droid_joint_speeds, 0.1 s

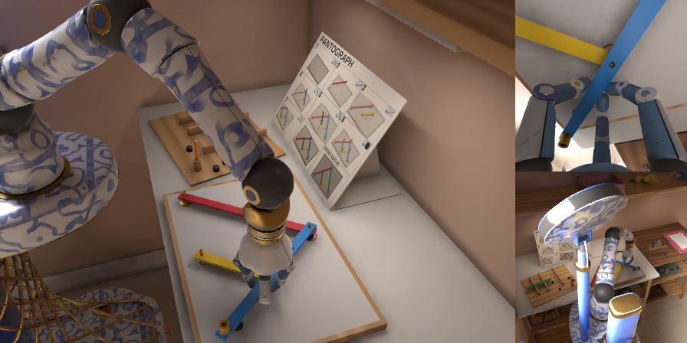R joints 29 53 -23 81 25 53 -9, 456 -366 58, -1 4 -100, 64 -77 -4, 17, tips 0 -24 146, 11 8 144, -9 8 144. Torso joints 533. Base. Camera 304 -838 705, 23 76 -61, 95 -30 -2

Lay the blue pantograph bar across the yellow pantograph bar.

[0.15, 0.06, 0.10, -0.08, 0.08, 0.08, -0.11, 0.98, 0.000, 0.000, 0.000, 0.000, 0.000, 0.000, 0.000, 0.000, 0.000, 0.000, 0.000, 0.000, 0.00]
